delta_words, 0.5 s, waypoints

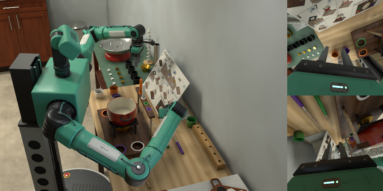R 125 1134 1401, -24 70 67, -97 -13 -22, 25. L -22 1056 1824, 0 100 -1, -29 -1 -96, 44. Base. Camera 1309, 1 58 81, 100 -2 0

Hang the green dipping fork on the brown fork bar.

R right 6 down 128 near 2 tipaway 3 ccw 8 tipright 7 L tipaway 0 B500500500
